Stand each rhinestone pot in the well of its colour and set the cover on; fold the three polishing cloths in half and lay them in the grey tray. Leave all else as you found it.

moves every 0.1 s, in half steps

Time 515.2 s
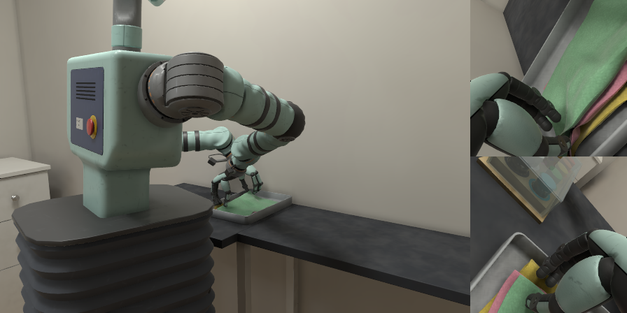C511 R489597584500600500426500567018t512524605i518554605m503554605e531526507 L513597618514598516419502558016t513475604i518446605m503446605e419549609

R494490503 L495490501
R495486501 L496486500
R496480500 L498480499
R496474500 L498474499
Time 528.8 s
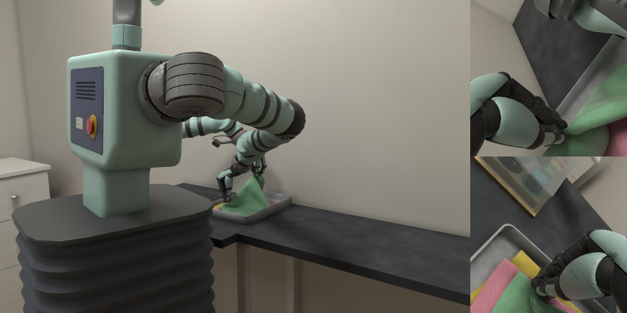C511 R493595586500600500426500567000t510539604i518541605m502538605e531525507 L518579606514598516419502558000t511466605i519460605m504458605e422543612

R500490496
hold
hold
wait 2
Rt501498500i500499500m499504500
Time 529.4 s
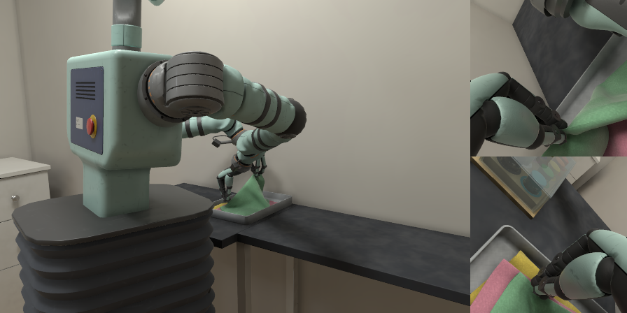C511 R493594586500600500426500567000t512539605i518542605m505538605e532524506 L518579606514598516419502558000t511466605i519460605m504458605e422543612

R499496497
Rt500498500i501500500m498504501
Rt500500499i500498499
hold
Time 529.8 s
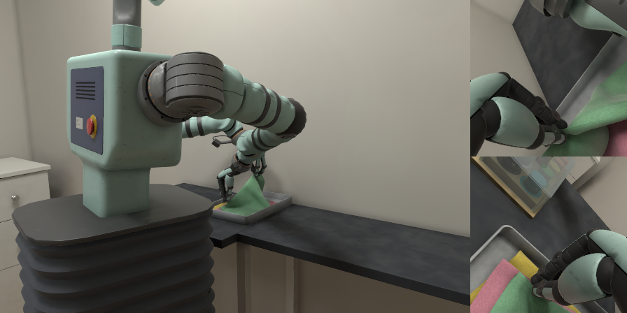C511 R493594586500600500426500567000t512537604i519543606m503541605e531524506 L518579606514598516419502558000t511466605i519460605m504458605e422543612

Rt500501499m500501500
Rt500503498i499497499m500499499
Rt500504498
R499496497498500499500t501503499
R497494501494500494500t501496501i500504501m500505501
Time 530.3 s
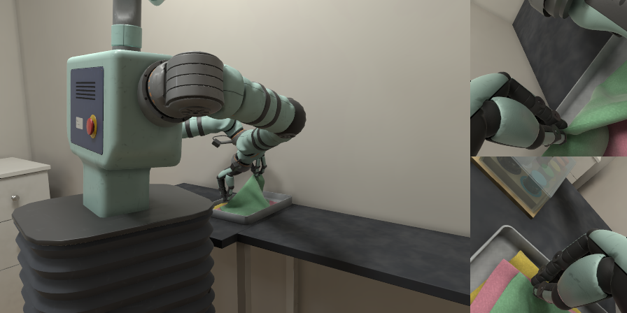C511 R493594586500600499426501567000t511537604i518543606m503541605e531524507 L518579606514598516419502558000t511466605i519460605m504458605e422543612

R497492505489500487500t500487501i501513501m500515502
R498494511485500482500t500482500i501516501m500514501
R497496512483500481500t500485500i500514500m501512500
R500500512483500478500i499508499m501507499 L499496497
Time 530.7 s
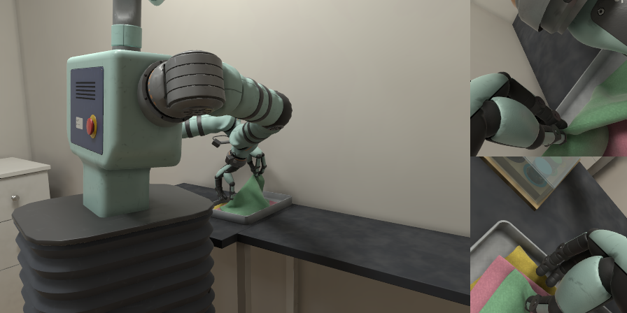C511 R493594588512599489427516566022t512522604i519557607m503555606e524520513 L518579606514598516419502558000t511466605i519460605m504458605e422543612

R501502510484500479500t501497500i499503499
R502504508487500483500i499500499
R501504505489500487500
R502506501
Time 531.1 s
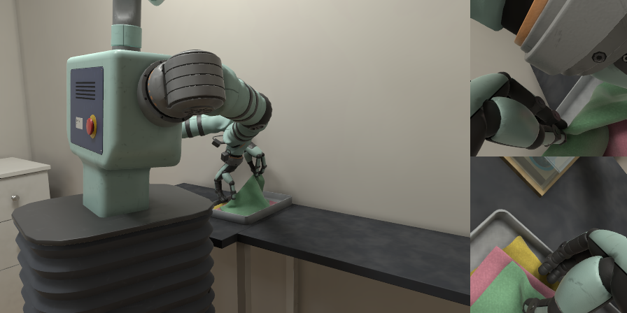C511 R494595590524594478430533563028t512519604i518559605m503559605e513520519 L518579606514598516419502558000t511466605i519460605m504458605e422543612

R501506498499500497500
R500506496
R500504496501500498500
R500500496
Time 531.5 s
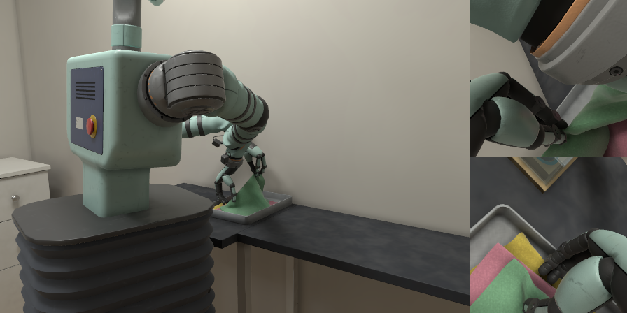C511 R495597590526594477430534563028t512519604i518559605m503559605e511521520 L518579606514598516419502558000t511466605i519460605m504458605e422543612

R500498496
hold
hold
R501496494t500501500i500499500m500499500e505508496
R502496492t500505500i500495500m500495500e507508495
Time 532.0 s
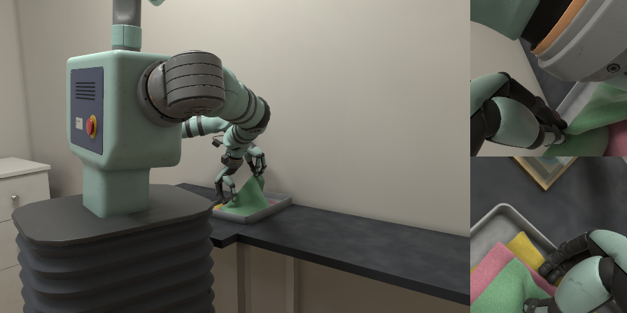C511 R495597590526594477431534563028t512519604i518559605m503559605e512522519 L518579606514598516419502558000t511466605i519460605m504458605e422543612

R502498492e505504496
R504498493t500504500i500495500m500495500e501502498
Rt500504500i500495500m500495500e499502497
R501496494i500495500m500495500
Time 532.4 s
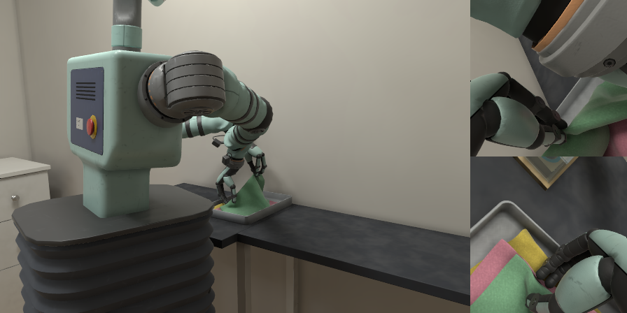C511 R496598589526594478431534563015t513524604i517552605m504552605e513522519 L518579606514598516419502558000t511466605i519460605m504458605e422543612

R502498492t500503500i500495500m500495500
Rt500504500i500495500m500495500
R501498494t500504500i500495500m500495500
Rt500504500i500495500m500495500
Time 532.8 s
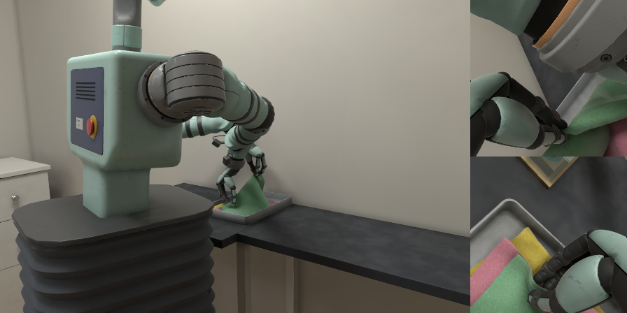C511 R496598589526594477431534563005t513529604i518547606m504547606e514522518 L518579606514598516419502558000t511466605i519460605m504458605e422543612

Rt500504500i500494500m500494500
R499496497t500504500i500494499m500494500
Rt500504500i500494498m500494499
Rt500505500m500495499
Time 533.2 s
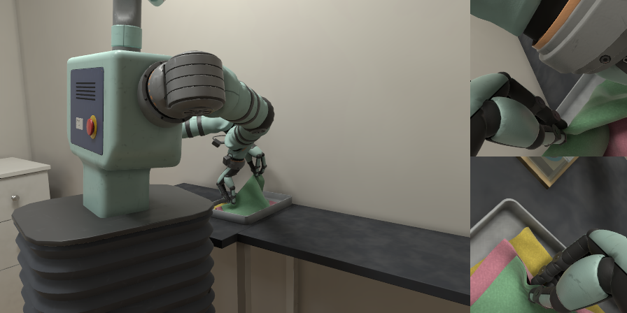C511 R496598589526594477431534563000t513530605i518542605m503541606e514522518 L518579606514598516419502558000t511466605i519460605m504458605e422543612

Rt500506500
Rt501507498
Rt501513495i499493497m501494497
Rt502518493i498489496m501492496
hold
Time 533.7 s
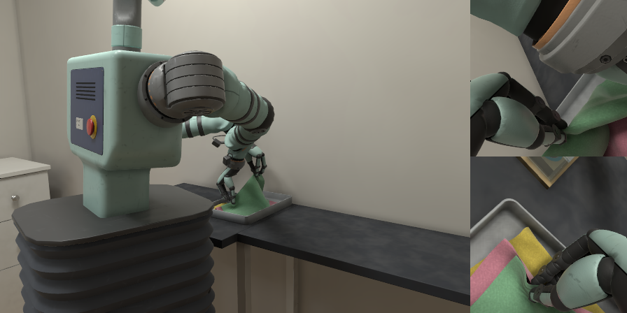C511 R496598589526594477431534563000t512531605i517542605m504540606e514522518 L518579606514598516419502558000t511466605i519460605m504458605e422543612

Rt502517494
Ri501490496
hold
Rt503519493i501489495
R500494496502500501500t502520492
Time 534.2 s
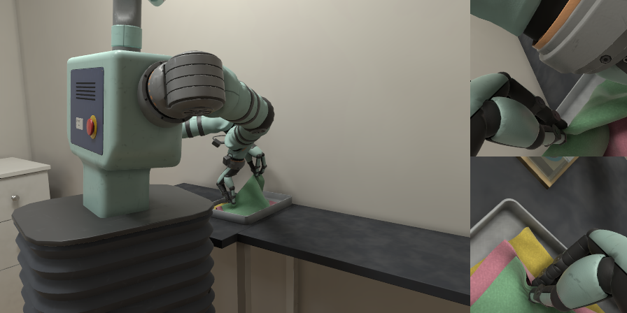C511 R496598589526594477431534563000t513531605i517541605m503539606e514522518 L518579606514598516419502558000t511466605i519460605m504458605e422543612

R499492495503500502500
R499488495505500503500t502520492i497489495
R499486495506500506500m501493496
R500486493507500509500
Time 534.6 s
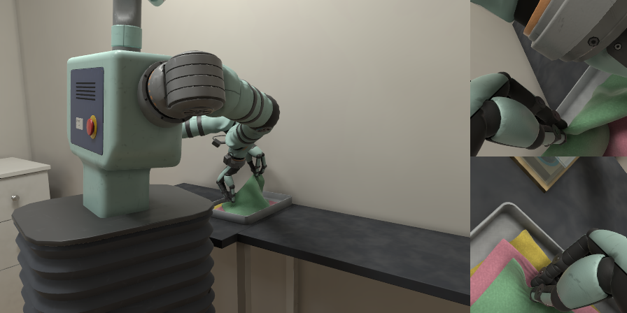C511 R496596588523595481430530564000t512532605i516541605m504539606e518521517 L518579606514598516419502558000t511466605i519460605m504458605e422543612

R500484493507502509500
R499484495508500507500
R499486495506500506500
R500490496504500505500
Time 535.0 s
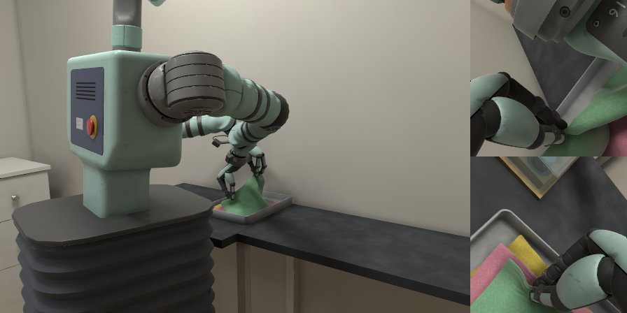C511 R496594588518597485429523566000t512531605i515541605m506539606e523520514 L518579606514598516419502558000t511466605i519460605m504458605e422543612

R500492496504500505500
hold
hold
hold
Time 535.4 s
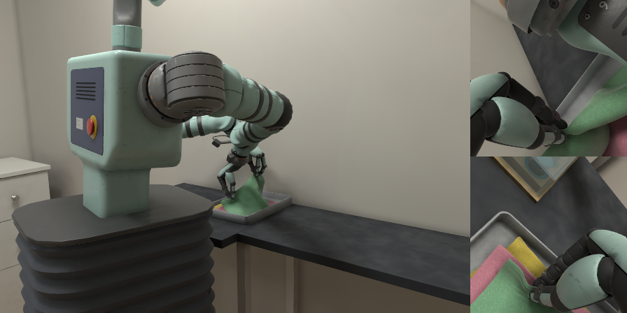C511 R496593588516598487428521566000t512531605i515541605m506539606e524520513 L518579606514598516419502558000t511466605i519460605m504458605e422543612

R499492495 L500494496
R502486492501500503500
R506480490502500504500 L503492495
R506476485504500505500 L506490494
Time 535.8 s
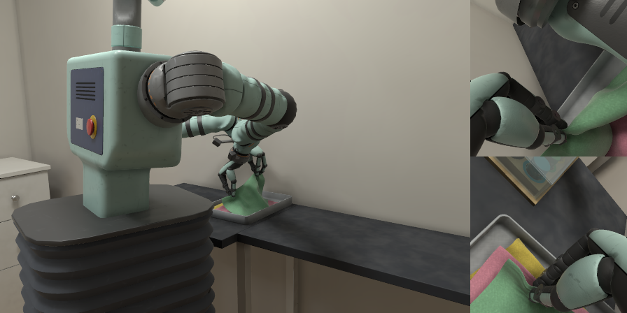C511 R496591587515598488428519567000t512531605i515541605m506539606e527519512 L518578605514598516419502558000t511466605i519460605m504458605e423543612

R508472482504500505500 L507488492
R512468479504500505500 L507488492
R513464478505500507500 L509486493
R514460476507498509500 L512484491
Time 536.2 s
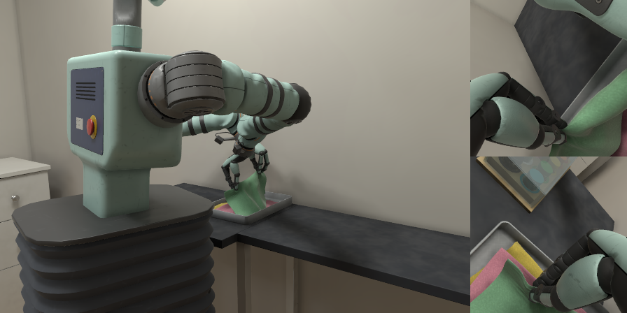C511 R499583583510599492427512567000t512531605i515541605m506539606e534516507 L521576604514598516419502558000t511466605i519460605m504458605e425542613

R517460475507498509500 L520478486
R520464474505500507500e531482472 L526472480503500499500
R522466474503500506500 L530474476504500498500
R523468472503500506500 L528480477505500496500
